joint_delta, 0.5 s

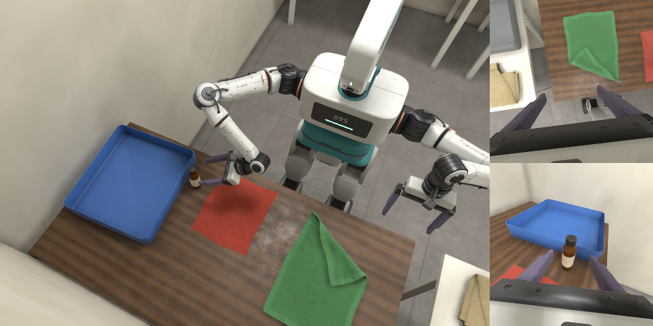R joints 104 44 -129 122 -124 112 -28, 422 -408 130, 24 -81 -53, -96 -28 0, 90. L joints 110 71 -72 122 -73 110 -125, 364 310 313, 20 0 -98, 0 -100 0, 128. Torso joints 352. Base. Camera 917 47 1371, -42 -23 -87, -45 89 -2

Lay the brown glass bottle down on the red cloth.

R484523469461450450474500 B500500500
